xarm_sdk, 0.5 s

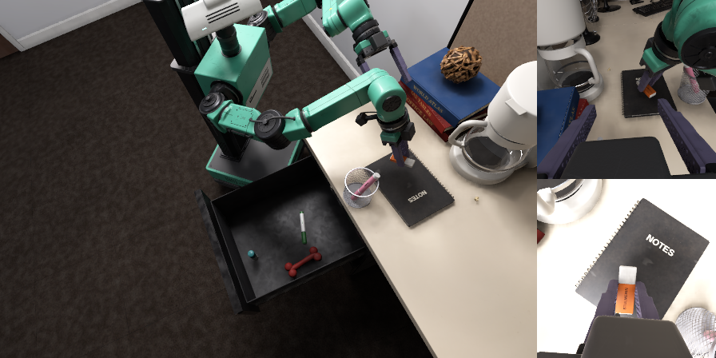R 658 -194 431, 40 -8 -91, -20 -98 0, 21. L 575 -49 541, 66 -60 -46, -67 -74 0, 80. Camera 558 -660 1184, -28 35 -89, 92 37 -15
right.set_servo_cartesian([658.0, -194.2, 431.3, -179.9, -24.0, -11.7])
right.set_gripper_position(227)
left.set_servo_cartesian([574.8, -49.4, 541.5, 179.8, -62.5, -41.9])
left.set_gripper_position(850)

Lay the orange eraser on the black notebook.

right.set_servo_cartesian([656.8, -196.4, 399.1, -180.4, -24.2, -12.0])
right.set_gripper_position(176)
left.set_servo_cartesian([574.7, -49.6, 541.5, 179.8, -62.4, -41.9])
